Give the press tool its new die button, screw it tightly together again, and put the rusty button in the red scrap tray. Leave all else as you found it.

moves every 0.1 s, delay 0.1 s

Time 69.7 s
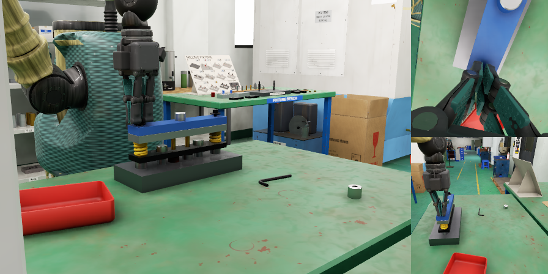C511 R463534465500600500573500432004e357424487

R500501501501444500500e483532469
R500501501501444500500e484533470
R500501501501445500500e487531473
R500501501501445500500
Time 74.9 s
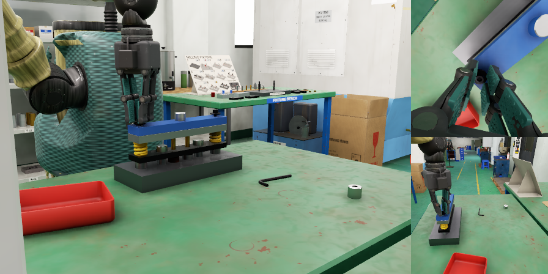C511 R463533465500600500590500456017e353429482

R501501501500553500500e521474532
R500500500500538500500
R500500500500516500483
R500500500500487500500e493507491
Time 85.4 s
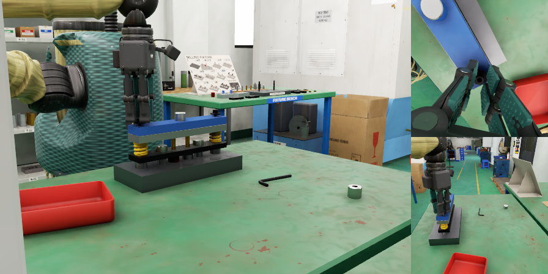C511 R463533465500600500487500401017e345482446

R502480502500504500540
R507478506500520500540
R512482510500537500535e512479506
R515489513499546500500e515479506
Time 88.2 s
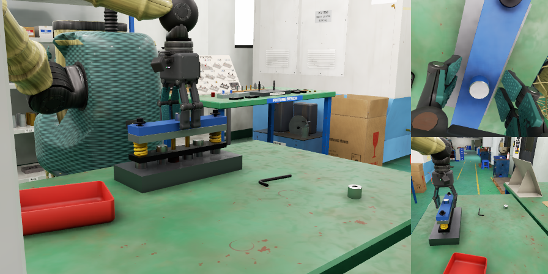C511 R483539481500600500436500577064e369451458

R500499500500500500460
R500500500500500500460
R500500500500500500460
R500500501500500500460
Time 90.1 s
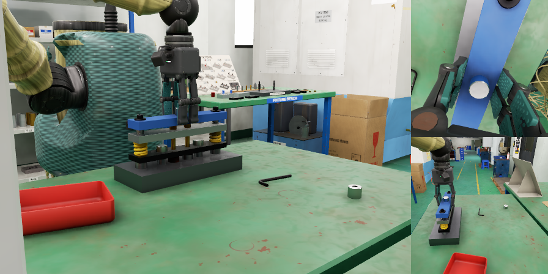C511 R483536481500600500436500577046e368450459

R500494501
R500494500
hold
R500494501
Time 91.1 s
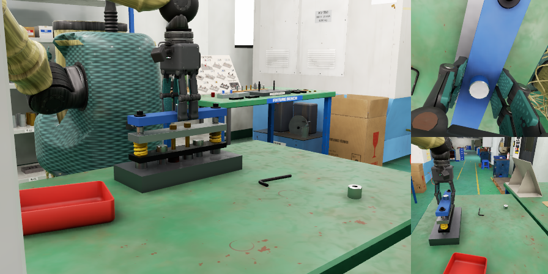C511 R483533481500600500436500577046e368449460

R508470490
R517481477
R524495468
R527505464e525511491
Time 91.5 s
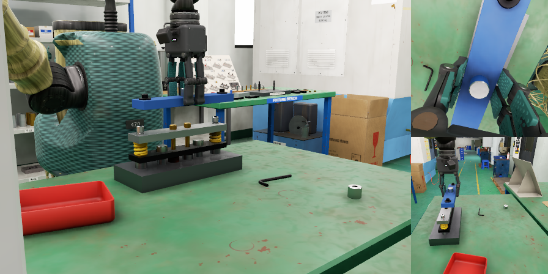C511 R488525474500600500436500577046e369448461

R527509464
R526510464
R526510465
R527510465e527514492
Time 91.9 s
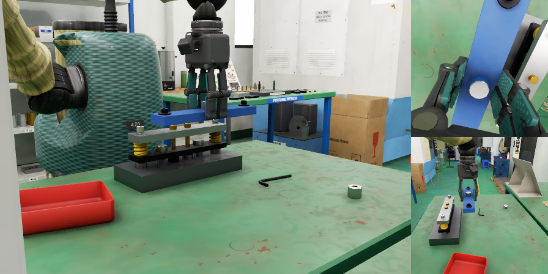C511 R500531458500600501436499577046e380453457

R527510465499500500500e527516491
R526510464
R526510465
R526510466
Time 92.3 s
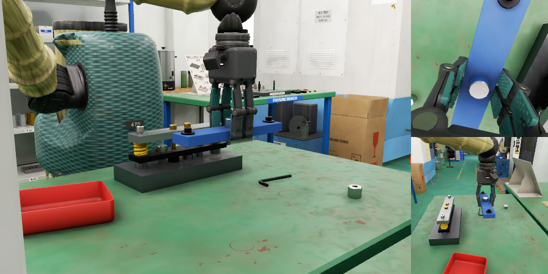C511 R511538443500600501436499577046e392459453

R526510466e529518495
R526510465e529520495
R526510465e531520496
R526510466
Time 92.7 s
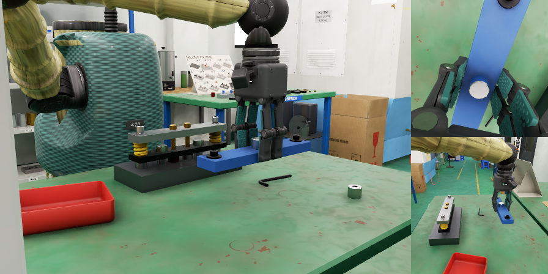C511 R523544427499600501436499577046e405467451

R524513469
R517519477
R510524487
R504524495e507517495
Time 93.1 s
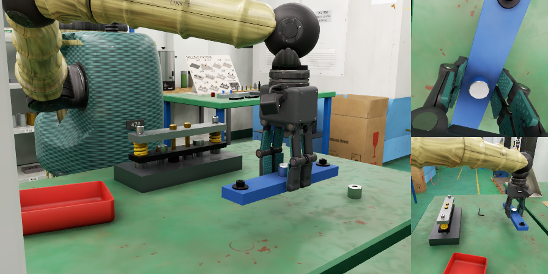C511 R532554415500600501436499577046e417476450

R501520499e502514495
R500514501e501508497
R500507502
R499504502
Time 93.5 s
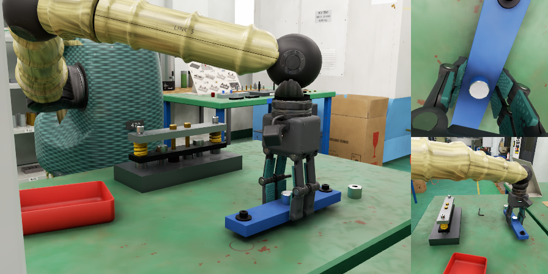C511 R533564414500600500436500577046e419482448

R499503501
R500500501
R500497501
hold
hold
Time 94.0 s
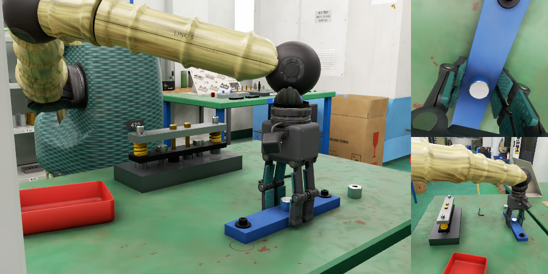C511 R532566414500600500436500577046e419483448

R500496501
R500500501499499500514
hold
R500500501500500500500
hold
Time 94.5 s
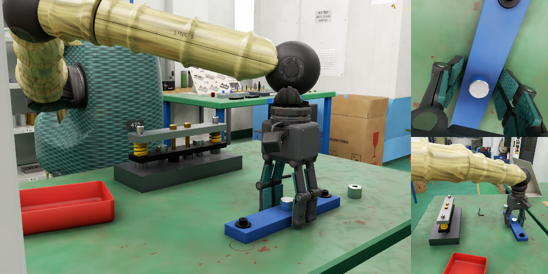C511 R532566414500600499435501576060e419483448

R500499500
R500490501
R499479501500500500504
R497466504
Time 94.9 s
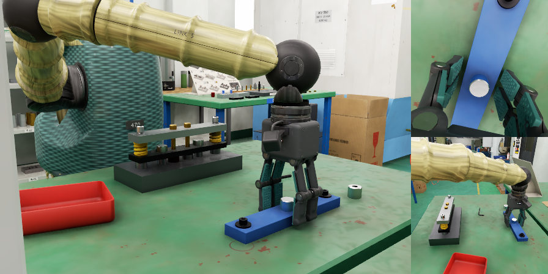C511 R532565414500600500436500577060e419482448

R494458509e490480505
R485463522e478477503
R475475534e468475502
R470482541e464475502
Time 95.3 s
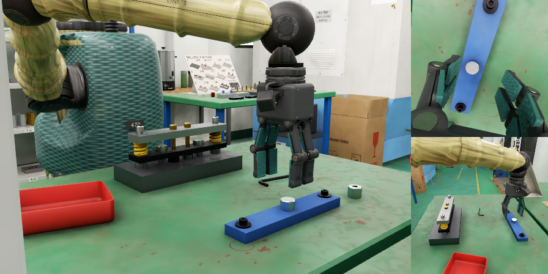C511 R529550419500600500436501577064e414474450

R469484543e464478503
R470484543e466479505
R470484542e468481506
R470483543e469482506
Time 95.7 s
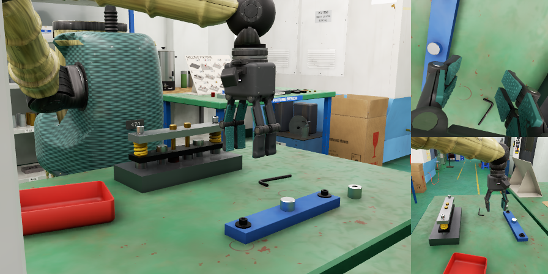C511 R516543437501600499436501577064e398463452

R469484543e469483507
R469484543e470484508
R470484543e471485509
R470485542501501501500e472486509
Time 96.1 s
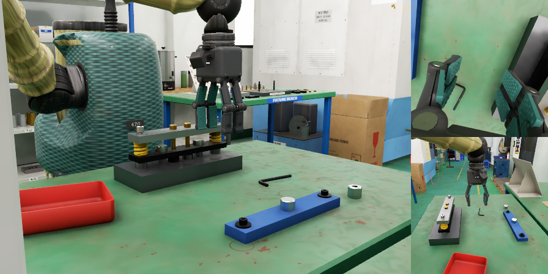C511 R503536455501600499436502577064e384456455

R469488543e473488509
R470497541e476491507
R473505538e480495505
R480509529
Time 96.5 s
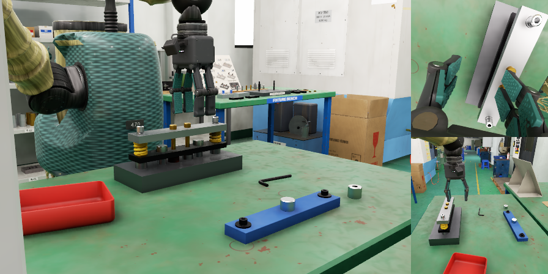C511 R490531473501600499436502577064e372450459

R487508520
R494504510
R498501503
hold
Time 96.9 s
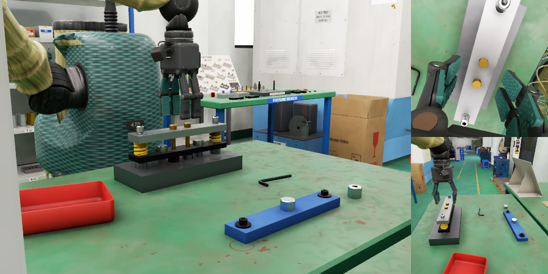C511 R483534482500600499436501577064e368449460

hold
R501506500501500500497
R501512501
R500516500
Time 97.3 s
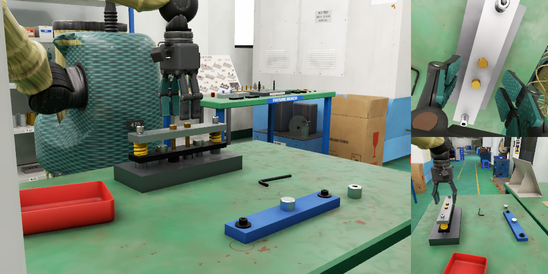C511 R483535482500600500436500577063e368449460

R500516500
R500514500
R501511501e503505496
Re501504496
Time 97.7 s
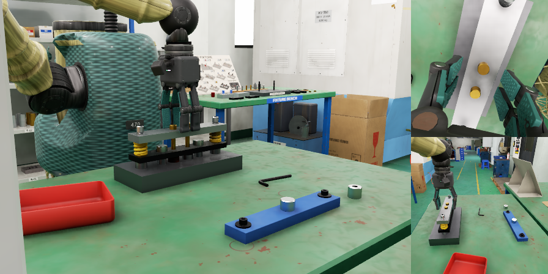C511 R483542482500600500436500577061e370451458

R500501500
hold
hold
R500500500500500500460
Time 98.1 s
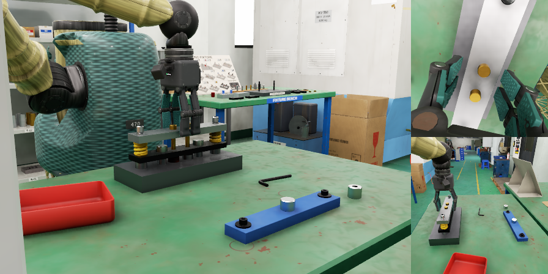C511 R483543482500600500436500577061e370452457

R500500501500500500460
R500500501500500500460
R500500501500500500460
R500500500500500500490
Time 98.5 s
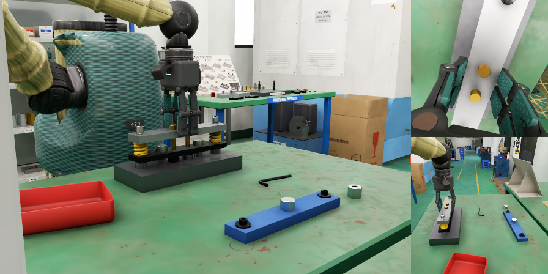C511 R483543482500600500436500577046e370452457

R500500500500500500490
R500500500500500500490
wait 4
R500492501
R500482500
R501469500
R501461500e493490508
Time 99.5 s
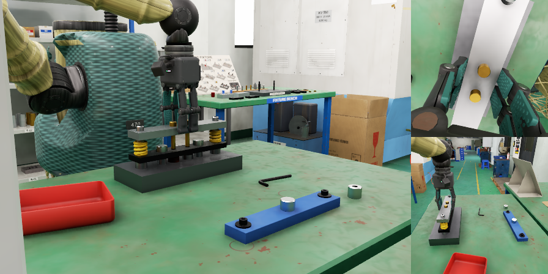C511 R483540481500600501436499577046e369451458

R505460495e496492507
R511461488e502494505
R521475476
R528493467
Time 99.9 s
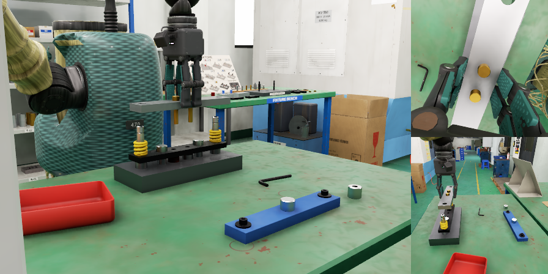C511 R486525478500600500436500577046e368448461

R531508462
R531511461e528513490
R530510463e528515489
R529511463
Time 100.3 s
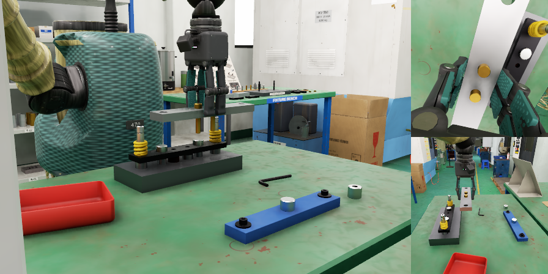C511 R499530461499600501436499577046e379452458

R530511463
R530511463e531516493
R530511463
R528513465
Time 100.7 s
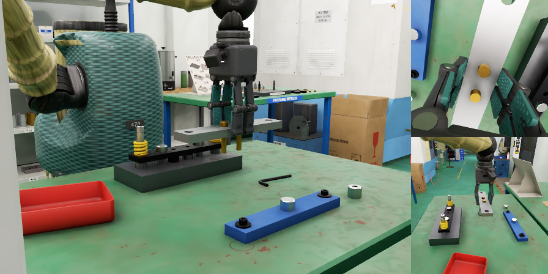C511 R512537445499600501436499577046e392458454

R523519472
R516525481499499500500e520519493
R508529491
R503528497499500499500
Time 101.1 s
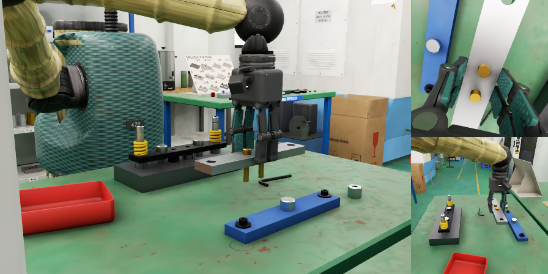C511 R521548434499600501436499577046e403466451

R500524501
R500520502
R500514502e502509496
R500508502e501507497
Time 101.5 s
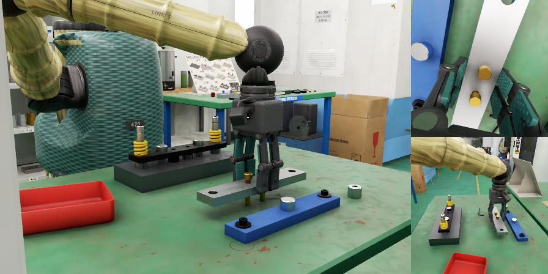C511 R521560434500600500436500577046e405471449

R500505502
R500505502
R500505501
R500504500
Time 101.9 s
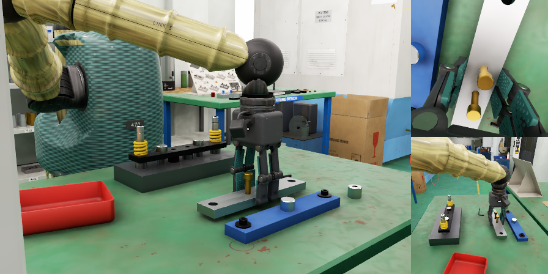C511 R521565434500600500436500577046e406474448

R500501501
hold
hold
R500497500
R499500500500500500514
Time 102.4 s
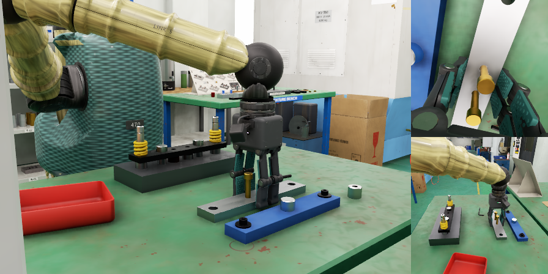C511 R521566434500600500436500577046e406475448

hold
hold
hold
R500499500
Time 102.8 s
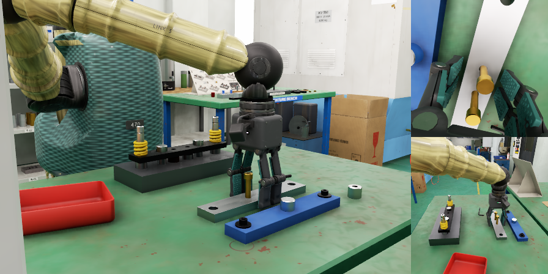C511 R521566434500600500436500577060e406474448

R500489500
R500477501
R501462501e495487505
R499454502500503500474e494483507
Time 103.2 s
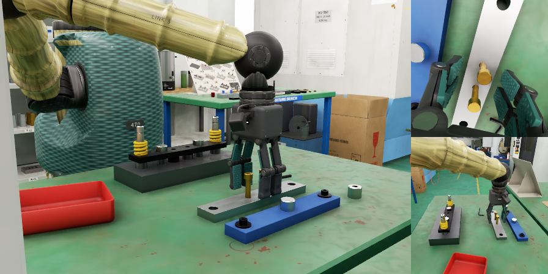C511 R521560434500600500436500577060e406472449

R492457507500518500500e489475511
R484467514500535500500e484470514
R479478517500545500500e482469515
R478487518500550500500e483469516
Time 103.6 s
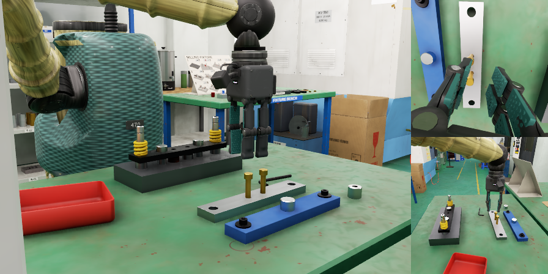C511 R517543438501600500466500594034e401462453

R477492519501551500500e484470518
R477492519501551500500e485469520
R477491519500551500500e486469522
R478491519500551500500e487468525
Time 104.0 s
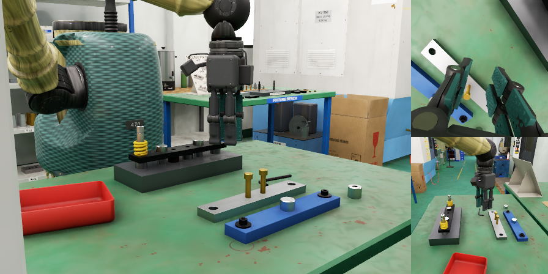C511 R507540446501600500540500591034e393449461

R477492520501551500500e489468528
R477491519501551500500e490467531
R477491519501551501500e492467534
R478491520500551501500e494467537
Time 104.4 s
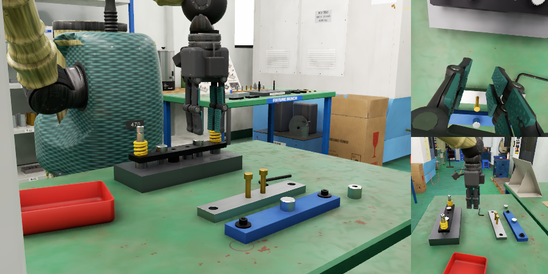C511 R497536454501600500593499538034e387434473

R478491519500551500500e495467541
R477491519500551500500e496467544
R477491519501551500500e498469547
R478491519501551500500e501470550
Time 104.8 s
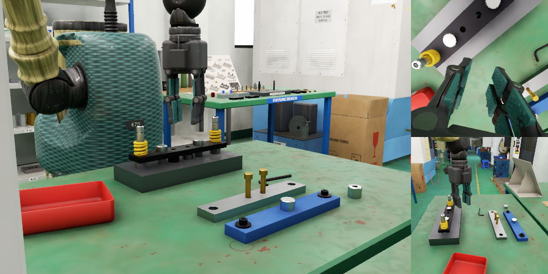C511 R487533462500600500593500463034e385420490

R478491519500551500500e503472553
R477493519500550501500e506475554
R479502518500546500500e511481548
R483512515500540500500e516487538
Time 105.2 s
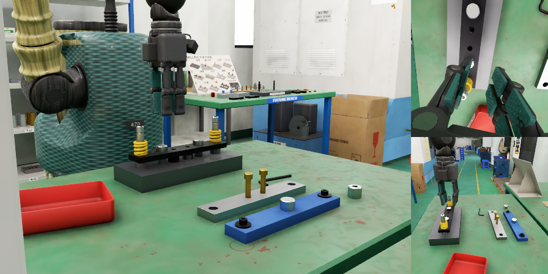C511 R477530470500600500542500409034e386408513

R490519508501524500500e517495519
R497520503e513501502
R500513500e507502496
Re503501497
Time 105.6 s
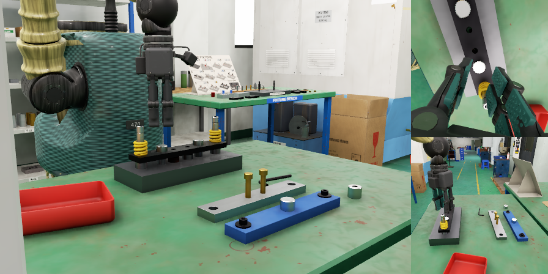C511 R473538473500600501514500401034e392405522

hold
hold
hold
R500500500
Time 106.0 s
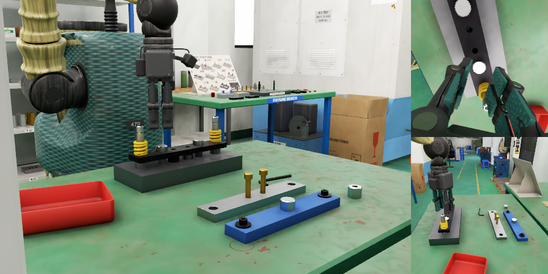C511 R473538473500600500514500401034e392405522

R500504501499500500494
R501512501
R502520501500500501500e512505492
R501524500e513506488
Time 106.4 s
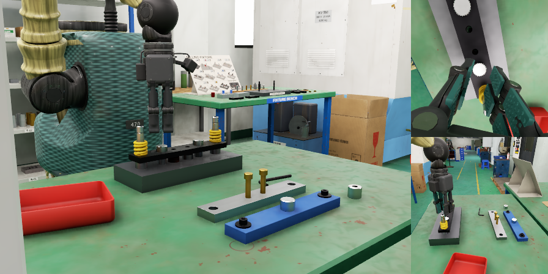C511 R473542474500600500515500401028e394405522

R500523500e512505490
R500517501
R500510501
R500504500
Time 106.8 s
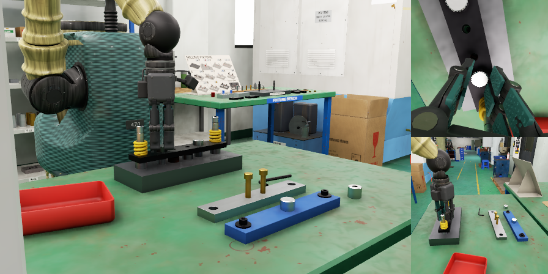C511 R474550474499600500514500401028e400408518

hold
hold
R500499500500500500472
hold
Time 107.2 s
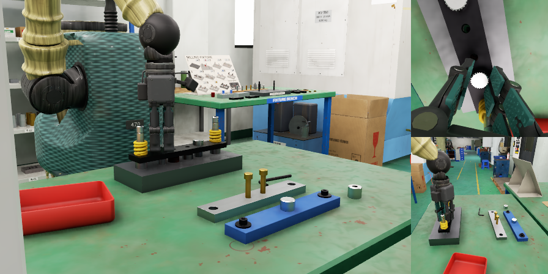C511 R473551474500600500514500401028e400408517

hold
hold
hold
hold
R500500501500477500500
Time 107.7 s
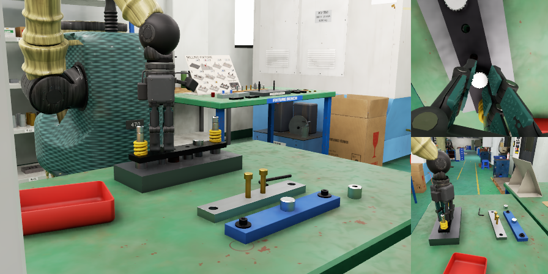C511 R473551474500600500514500401021e400408517

R500500501500454500500e471510465
R500500500500446500500e464515456
R500500500501445500500
R500500500501445500500e466523455
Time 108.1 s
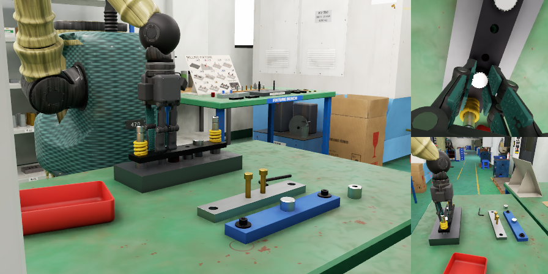C511 R473551474499600499570500429021e391411506

R500500500501445500500
R500501500501445500500e470528456
R501501500501445501500
R501501500501445501500e476532460
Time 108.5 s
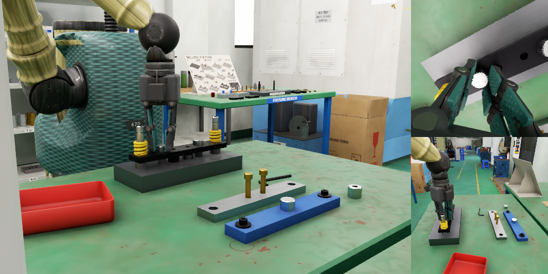C511 R473550474500600499600500503021e378421489

R501501500501445500500
R501501500501445500500e480532466
R501501500501445500500
R501501500501445500500e485531472
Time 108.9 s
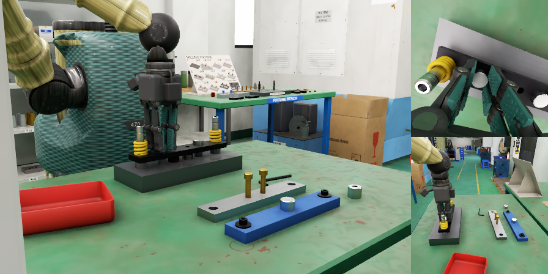C511 R473550474500600499566501576021e369433474

R501501501501446500500
R501501501501446500500e489529476
R501501501501445500500
R501501501501445500500e492528480
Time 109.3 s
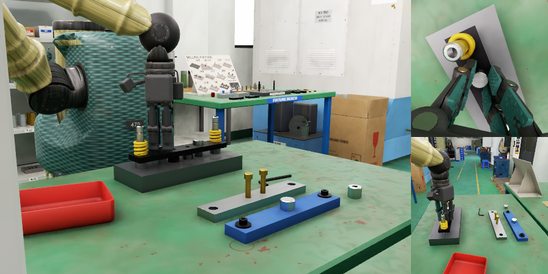C511 R473550473500600500490500599021e363445464

R501501501501445500500
R501501501501445500500e494525483
R501501501501445500500
R501501501501445501500e497523486
